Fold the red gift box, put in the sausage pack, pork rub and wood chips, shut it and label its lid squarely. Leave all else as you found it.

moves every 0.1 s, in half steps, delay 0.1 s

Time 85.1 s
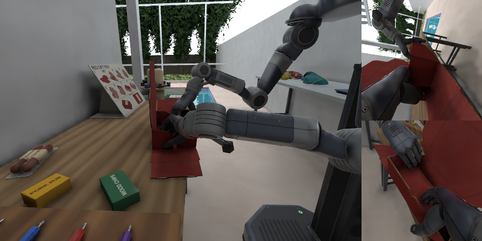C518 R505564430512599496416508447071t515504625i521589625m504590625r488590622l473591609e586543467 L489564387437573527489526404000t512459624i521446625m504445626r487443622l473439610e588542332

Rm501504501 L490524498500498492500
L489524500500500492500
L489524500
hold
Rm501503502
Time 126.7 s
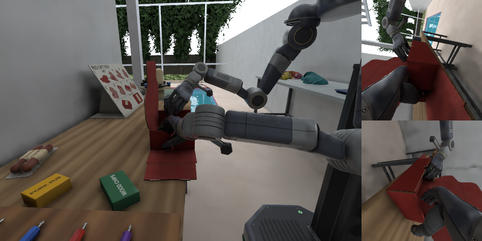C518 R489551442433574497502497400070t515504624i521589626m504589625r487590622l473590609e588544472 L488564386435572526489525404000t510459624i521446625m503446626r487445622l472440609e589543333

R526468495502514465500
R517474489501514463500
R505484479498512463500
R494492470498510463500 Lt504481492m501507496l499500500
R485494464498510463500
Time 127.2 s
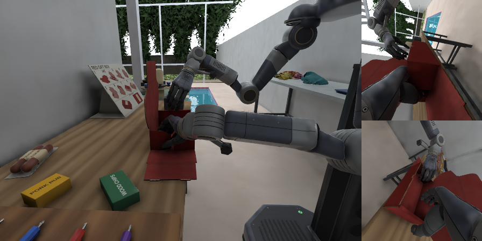C518 R495544439461592504489500401070t515504624i521589626m504589625r487590622l473590609e578537472 L488564386435572526489525404000t510459624i521446625m503446626r487445622l472440609e589543333

R483496464497510465500
R483498464497510465500
R488518467498510469500 Ll501501500
R495554474498510477500
R502576484497508489500
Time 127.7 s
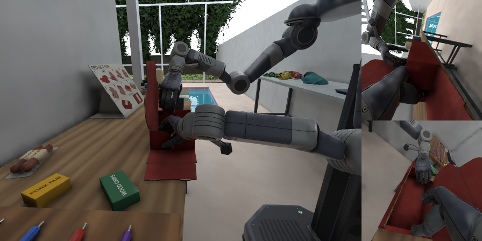C518 R492546429495600504480503402070t515504624i521589626m504589625r487590622l473590609e565524467 L488564386435572526489525404000t510459624i521446625m504446626r487445622l471440609e589543333

R507574493499506496500
R509552497500504500500
R506524500
hold
hold
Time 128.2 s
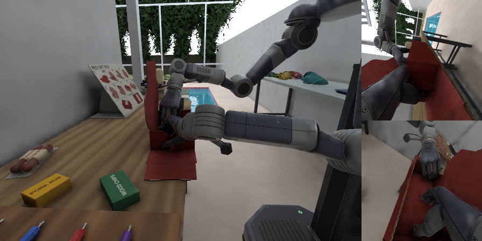C518 R493561427501600504476504403070t515504624i521589626m504589625r487590622l473590609e568528465 L488564386435572526489525404000t510459624i521446625m504446626r487445622l472440609e589543333

hold
Ll499501500
hold
R501496501
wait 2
R503500500
hold
Lt506471486i499517492m501510495r501506498l499502500
Lt508463479i498521489m501512493r502507497e500504511
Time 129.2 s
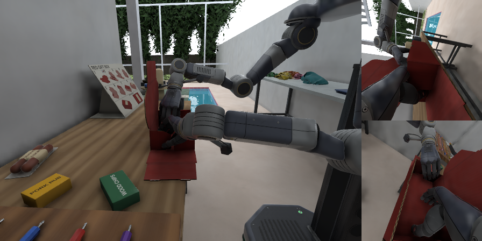C518 R493561427501600504476504403070t515504624i521589626m504589625r487590622l473590609e568528465 L488564386435572526489525404000t510459624i521446625m504446626r487445622l471440609e589543333

Li497521490m501513493l500503500e499508520
R501502501 L503502503t505471486i495515493m500509495r501506498e499508523
R501514501 L503498503t502490496i500505498m499503498r500502499l500501500e498504518
R501526499 L501492501t500501500i504500500m499499500r499499500l500499500e497502511
R501532499 Lt500502500i503499500m500498500r499498500l500498500
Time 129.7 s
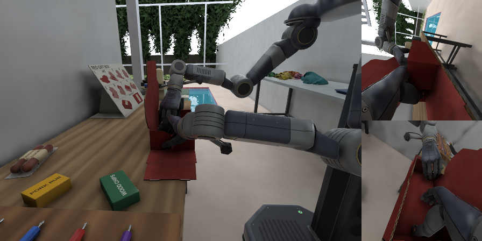C518 R493563427501600504476504403070t515504624i521589626m504589625r487590622l473590609e568529465 L488564387436572526489525404000t511459624i522446625m505445626r488444622l471441610e589544337

R501530499 L504492499t500503500i502497500m500497500r500497500l500498500
R504522502 L517476492t500503500i501496500m500496500r500496500l500495499
R504522502m500502501 L530458482500498500500t502513500i500488500m500489500r500491499l501493499
Rm500502501 L536448477t503519500i500481500m500487499r500486500l500486500
Rm500503501 L536444477499496499500t503524500i498477500m499477499r501482500l499478500
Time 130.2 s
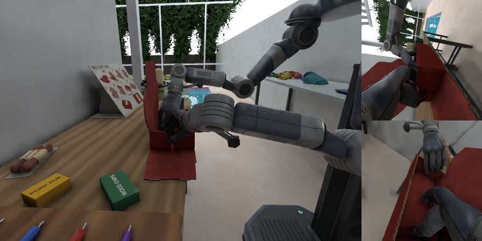C518 R493565427500600501476501403069t515504624i521588625m504588625r487590622l473590609e569529465 L493557384435571526490525404018t512469624i525437625m505437626r487436621l471433609e592545337

Ri500502500 L525456482500486492500t502526500i498474500m499475500r501478501l500475498
L510472488502476482500t501522500i497479500m499479501r500476500l500481496
Rm499504501 L502484490502472476500t501514500m500486500l502490497
Ri500503500 L499488493502472476500
Rm499505501 L499488493502470476500
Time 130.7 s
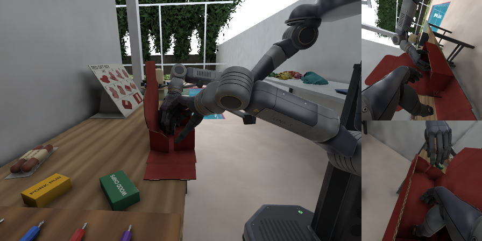C518 R493565427500600501476501403069t515504624i521588625m504588625r487590622l473590609e569529465 L497548379442580515511526404082t515502624i522404626m504406626r487405622l472403606e594546336

L499488493502470476500
L499488493502472476500m500499500
Ri500503500m499506501 L497490491502472476500
L496492490505470479500
Ri500504500 L496498490508470479500
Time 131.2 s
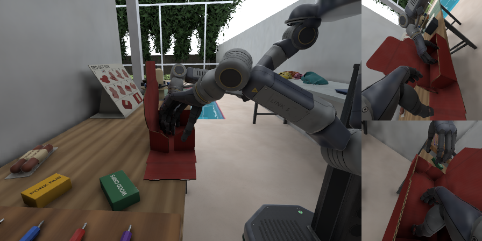C518 R493565427499600501476501403069t515504624i521589625m504588625r487590622l473590609e569529465 L497546377459591503542522412084t515503624i522404626m504404626r487404622l472403606e590544336

L496504490512472481500
Rm498506502 L495508489515472483500
Rm498507502 L493512487516470485500
L493512487516470485500
L495512486516470485500
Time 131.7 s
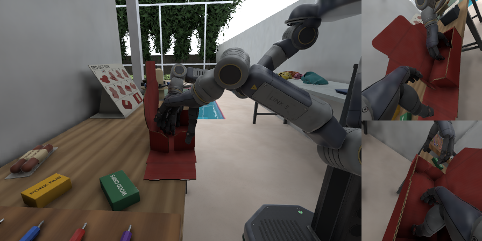C518 R493565427499600501476501403070t515504624i521589625m504588625r487590622l473590609e569529465 L497548374474596505568522430084t515503624i522404626m504403626r487404622l472403606e589544337

L496512487516470485500
L495512489516470485500
Rm498508502 L493510487516470485500
L495512486516470485500
L495512486516470485500
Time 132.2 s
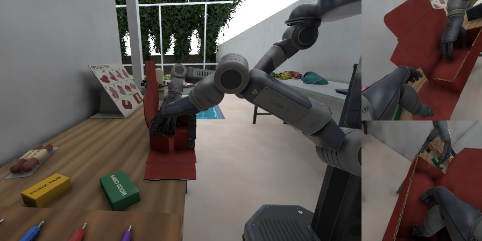C518 R493565427499600501476501403070t515504624i521589625m504588625r487590622l473590609e569529465 L496551371485598515588520456084t515503624i522404626m504403626r487404622l472403606e590545339

L495512489516472485500
Rm498509502 L495516491516472488500
L496522496516472491500
L496526504516474493500
Ri499502500m498510502 L495528510516474493500
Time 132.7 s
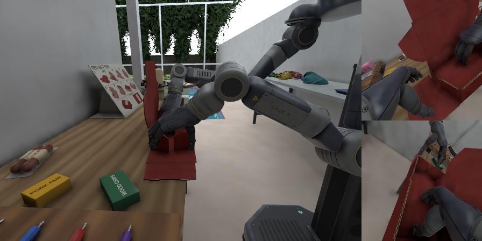C518 R493565427499600501476501403071t515504624i521591625m504588625r487590622l473590609e569530465 L495555369491596527598513484084t515503624i522404626m504403626r487404622l472403606e591546342

L497530511516476493500
Ri500498500 L497526523513478496500
Ri501497500m498511502 L495520538511484497500
L496512554506492497500
Ri500498500 L497506566
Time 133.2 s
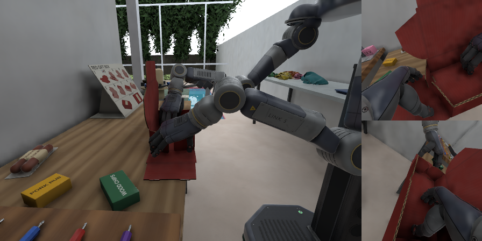C518 R493565427499600501476501403070t515504624i521591625m504588625r487590622l473590609e569530465 L494562376490592537599509505084t515503624i522404626m504403625r487404622l472403606e595549346

Rm497512502 L497502572e484496504
L498502571
Ri500498500m497513502 L499502569501502499500
L498500562t504501500
L499500537
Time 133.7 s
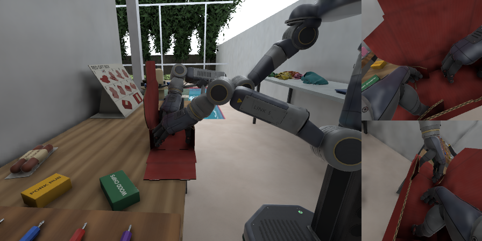C518 R493565427499600501476501403070t515504624i521589625m504588625r487590622l473590609e569530465 L493562394491592537600508505082t513502624i521404626m504404626r487404622l472403606e591548348

Rm498514502 L498500507t503502500
Ri500501500 L499500470496500501500
L502498438493498504500
L507498420493498504500
Rm497514501 L512500414491498505500t499502500
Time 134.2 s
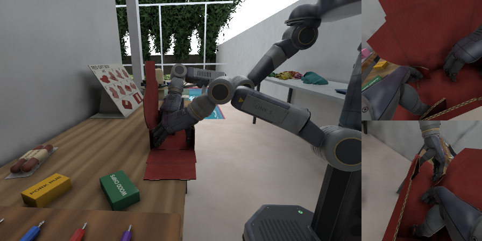C518 R493565427499600501476501403070t515504624i521589625m504589625r487590622l473590609e569530465 L493562389489593534599510505084t517503625i521404626m504404626r487404622l472403606e592548348

L536500425487498510500t499501500
L565500438483496514500t498500500
L589500452480496516500t499499500
L600502463477496516500
Rm497515501 L604512470477496516500
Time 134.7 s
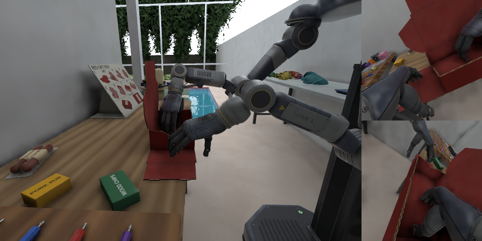C518 R493565427499600501476501403070t515504624i521590625m504589625r487590622l473590609e569530465 L509562371476595519597523506085t515503625i521404626m504403625r487404622l472403606e612553352

L601524476478498515500
L594546486481498512500
L584562495484498509500
L569562501487500507500
Rm498514501 L555550500490500504500
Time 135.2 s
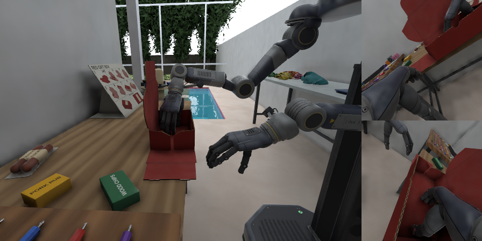C518 R493565427499600501476501403071t515504624i521590625m504590625r487590622l473590609e569530465 L534572366464593502593536503085t515503625i521404626m504403625r487404622l472403606e650545371

Rm498514502 L530530499
hold
hold
Rm500506501
Rm500503501
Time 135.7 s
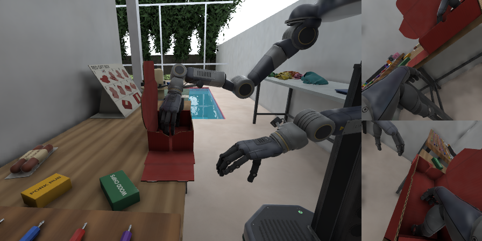C518 R492565427499600501476500403075t515504624i521590625m503598626r487590622l473590609e569530465 L539577366463593499593537502085t515503625i521404626m504403625r487404622l472403606e659539373

Rm500501501
Rt501507500i500496500m501502500 L499502499
Rt501515500i500492500m501497500 L497502500
Rt501520499i500490500m501494500
R507520502t500494500i500501500m501491500
Rt500488500m501490500 L500500500
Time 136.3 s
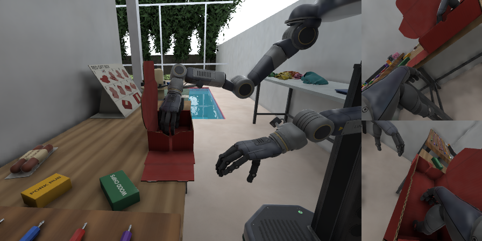C518 R492565426499600501475501403059t515517624i521587625m503596625r487590622l473590609e569530465 L539578366463593499593537502085t515503625i521404626m504403625r487404622l472403606e659539373

Rt500483500i500503501m501490501
Ri500503501m501492501
Rt500499500i500503501 Lt500495500i499500501m500506500r500505500l500504502
Rt500503500i501503500 Lt503480500i501484496m500516500r500517500l497506502
Ri501504500 Lt503479500i502483495m500515500r500517500l497506502
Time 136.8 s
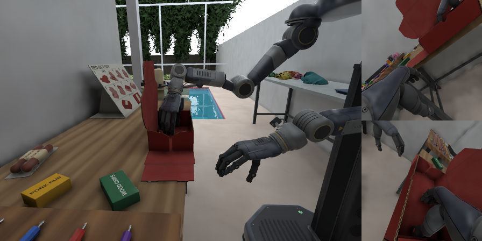C518 R492565426499600501476500403072t515502624i521588626m504588625r487590622l473590609e569529465 L539577366463593499593537502080t516500625i521403626m504407626r487407622l472405607e659539373

Li503487495m500514500r500515500l498505502
Li502490495m500509500l501507501
Rm500497501 Li502489494l501505501
Ri501504500 Li501488493l500502500
Li501489493l501504500
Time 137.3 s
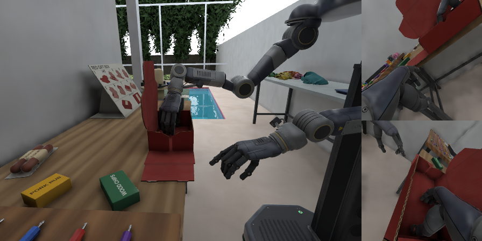C518 R492565427499600501476500403069t515504624i521588626m505588625r487590622l473590609e569529465 L539577366463593499593537502064t518481625i525379617m504425626r487425622l471415610e659539373

Ri501505500 Li501491493l501504500
Ri501505499m499498501 Li501492493l501504500
Li501492493l501504500
Li501490491l501504499
Ri500501500 Li501491491
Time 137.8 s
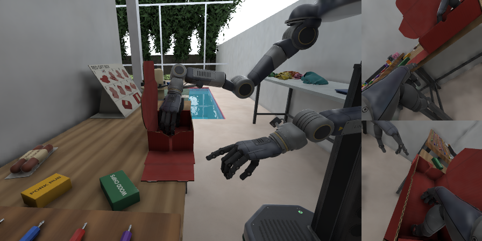C518 R492566426499600501476500403071t515504624i522593625m504588625r487590622l473590609e569529465 L539578366463593499593537502071t518481625i526364605m504426626r487425622l472421610e659539373

Ri499497500m500500501 L500502500i501494493
Rm500500502 L490520498500502506500i500496495
Ri499496500m500501502 L477542497500502508500i500496496
Ri500496501 L468550495500502508500i500496495
Ri500496501 L463546496500502508500i500499498
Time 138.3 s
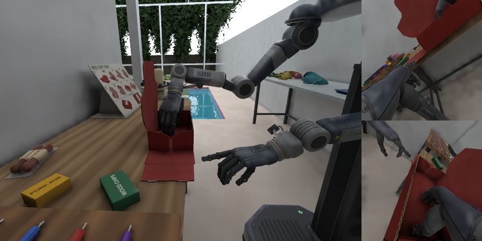C518 R492566426499600501476501403070t515504624i521591625m504587624r487590622l473590609e569530465 L535584365459591499591541501075t518481625i527356596m504426626r487425622l473423609e657541371

Ri500496501m500502502 L459528500i500502502
L459506500i500502502
Ri500495500m500503502 L473484501
L490468501
Rm500504502 L493456501500504500500
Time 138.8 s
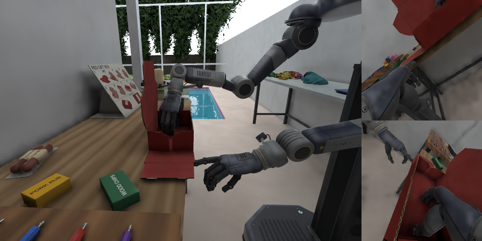C518 R492565426499600501476500403070t515504624i521590625m504587625r487590622l473590609e569529465 L526586365457590500590543500075t518481625i527357598m504426626r487425622l473423609e649546368

L490452501500508497500i500498498
Rm500504502 L484452501499512496500i500496496
Ri500497501 L482456501499518496500i500494493
Rm500504503 L484466498500522494500i500494492
L490474495500522494500
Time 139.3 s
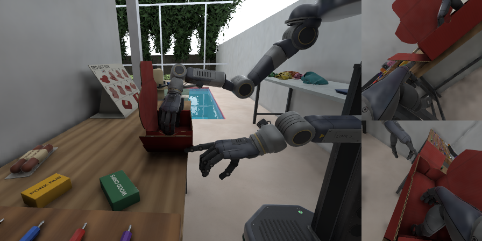C518 R492565426499600501475500403069t515504624i521589626m504588625r487590622l473590609e569530465 L523575365460592504591540489076t518481625i526355596m504426626r487425622l473423609e644548364

Rm500505502 L493480496499522493500i502496494
L493480496497524494500i503496494
Ri500499500 L495480494499524496500i504496494
L493482493500524494500i505496494
Ri500500499m500505501 L492482494499524496500i505497494
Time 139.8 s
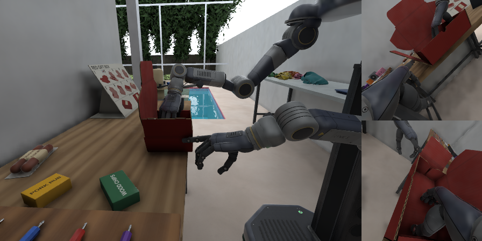C518 R492565426499600501475500403069t515504624i521588626m504589626r487590622l473590609e569530465 L521570364467594511589534469077t518481625i527352591m504426626r487425622l473423609e634551361

L487482495497526497500
Rm500506502 L486484497499526499500i501497496
L485484495499526499500i499496494
Ri500501500 L485484495500528497500i496497495
L485484495499528499500i495501502
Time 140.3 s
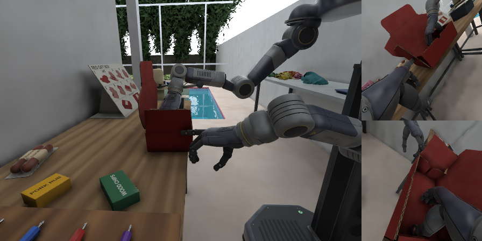C518 R492565427499600501475500403070t515504624i521588625m504589625r487590622l473590609e569530465 L518565363473595517579531448078t518481625i528350588m504426626r487425622l473423609e620553358

L486486497500526500500i496506508
L486488497500522500500i500510513
L493492498499514499500i504511513
Li508511511
L501502501i510507506
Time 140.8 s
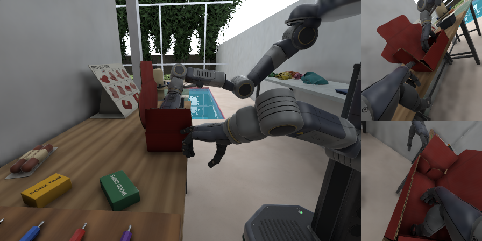C518 R492565427499600501475501403070t515504624i521589625m504589625r487590622l473590609e569530465 L515562362477595521568531434074t518481625i524359600m504426626r487425622l473423609e607552354

Li512504502
Li512500498
Li508497496
Li501495494
Rm501506501 Li492494494
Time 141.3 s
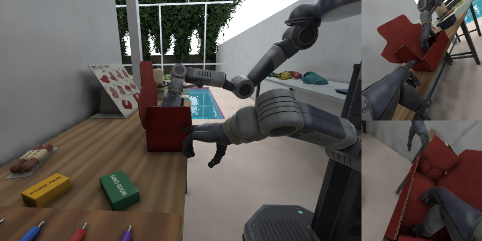C518 R492565427499600501475500403070t515504624i521589625m504589625r487590622l473590609e569530465 L515562362478595521569531434074t518481625i535358597m504426626r487425622l473423609e607552354

Li488495494
Lt497502500i489502503
Rm500506502 L491494503501506504500t497499500i494543531
L482490504503514509500i499551531
L476490506504522510500i501543522
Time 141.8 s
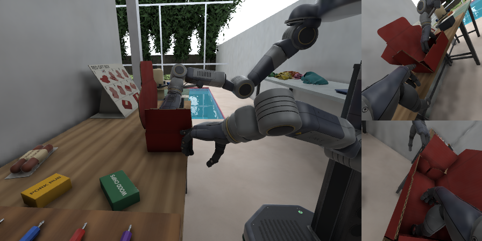C518 R492565427499600501475501403070t515504624i521589625m504590625r487590622l473590609e569530465 L513560362475594523565534432069t516481625i519369610m504426626r487425622l473423609e606552354

Rm501506502 L473502512501530507500
L468504516498534507500i505521506
Ri500501501 L464484512500530511500i501511500
L469480508504528513500i500511500
L470480509505528514500i500510500
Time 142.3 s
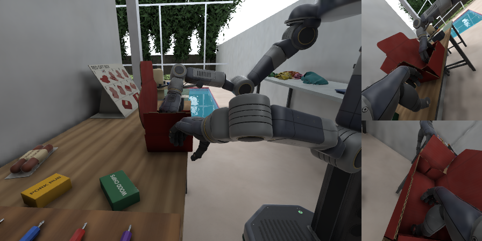C518 R492565427499600501475500403070t515505624i521589626m505590625r487590622l473590609e569530465 L505557365472590534541543420047t515480625i521411626m504426626r487425622l473423609e594549350

Rm500506502 L471482511507528516500i500511500
L474484511509528516500t500498500i500499500m500501500
L477484511512526516500t500491498i500501499m500503499
L476484512512526516500t500501500i500506500m500499500
L476480515509526516500i500508500m500499500
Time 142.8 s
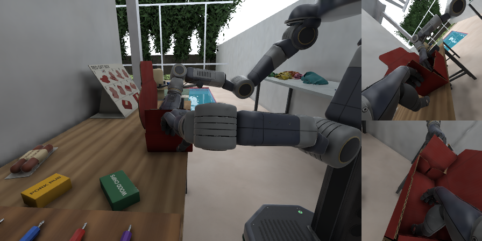C518 R492565427499600501475500403070t515505624i521589626m504590625r487590622l473590609e569530465 L497552369470582549512555417036t516475624i521421625m504428625r487425622l473423609e582543346

Ri500501499 L476476515508526517500i500506500
L477474522508524520500i500502500
L478474529506522521500i500499500
Rm499506502 L480486543502518523500m500498500
L484504559498510524500
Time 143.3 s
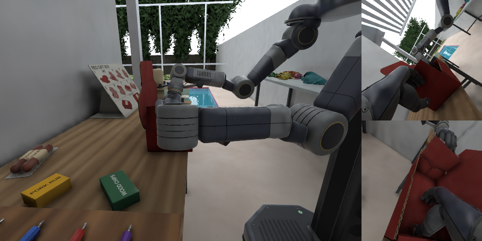C518 R492565427499600501475501403070t515505624i521590625m504589625r487590622l473590609e569530465 L491545375469572562483560422038t515480625i521427626m504427625r487425622l473423609e570534344

Ri500499500 L490518556492502521500
L495524541487496518500i500496501
Rm500507501 L498524527481490515500i500494501m500501500
L499520520477488511500
L501516513476488509500
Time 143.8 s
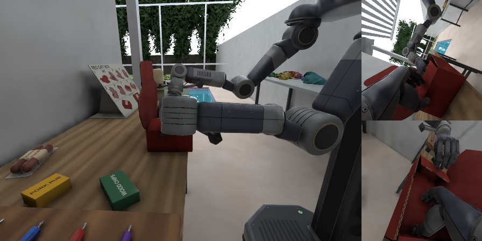C518 R492565427499600501475501403070t515505624i521589625m504589625r487590622l473590609e569530465 L488549386456572554474547416039t515480625i521426625m504426625r487425622l473423609e572537348

L501514510477486511500
Rm500506502 L503516509477486511500
L503520509480488511500
Ri500500501 L501522507480488511500i501501500
Rm501506502 L501522507478486512500
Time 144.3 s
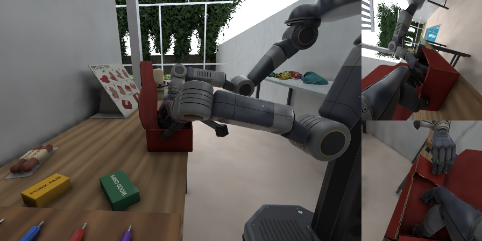C518 R492565427499600501475501403070t515505624i521589625m504590625r487590622l473590609e569530465 L488553388443576532481526405041t515481625i521424626m504426625r487425622l473423609e579542351

L503522506480484514500i501502500
L505524506481484512500t500499499
L504522504483486511500i500503499
L504518504484486509500
Rt499499500 L503512503489490505500t500499500i500501500
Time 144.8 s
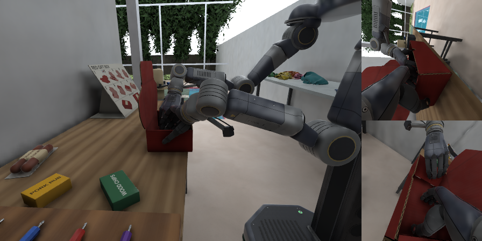C518 R492565427499600501475500403070t515505624i521589626m504590625r487590622l473590609e569530465 L489558388432572510492507401040t515481624i521425625m504426625r487425622l473423609e588547353

Lt500495500i500502500m500501500r500506500l500506500
Rm500505502 Lt501489499i500505500m500503500
Rt499499500i500500499 Lt502484497i500508499m500504499
Lt502488498i500506499m500502499
Lt502490498m500502499r500502500l500502500
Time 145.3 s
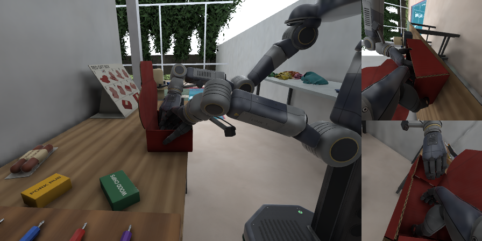C518 R492565427499600501475500403070t515504624i521589625m504589625r487590622l473590609e569530465 L489559388430571505496503400034t514478624i521427625m504430625r487431622l473429609e591548354

Lt501494499i500503499m500500501
Lt501496500i500502500m500499501
L499502501t502493499i500504500m500500501
L497504497t503483496i500508499m500503499
L493506493t503473492i500514497m500506498
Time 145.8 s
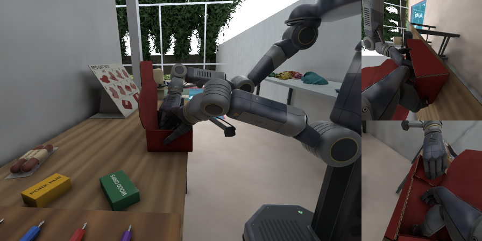C518 R492565427499600501475501403070t515504624i521589625m504589625r487590622l473590609e569530465 L489559388430571505496503400034t515478624i521428625m504430625r487433622l473430609e591548354

Rt501500500 L492508491500500500500t503474492
Rm501506501 L492508494t503476493i499513497m500506499r500503500l500503500
L492508497500500503500i499512497l500504500
L489508497i499514496m500504499r500504500l500504500
L487510493i500515496m500505499
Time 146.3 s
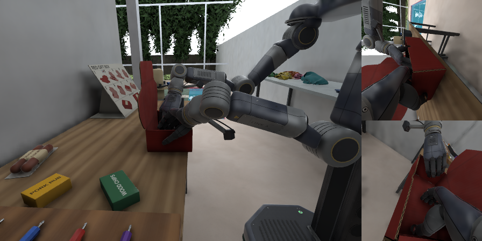C518 R492565427498600501475501403070t515504624i521589625m504590625r487590622l473590609e569530465 L487560385429570505496503400017t515467622i521433625m504436624r487436622l473434609e590548354

L486512491
Rt499499500m502505502
L490512493
Ri500500501m502504502
hold
Rm503503502
Rt499498500
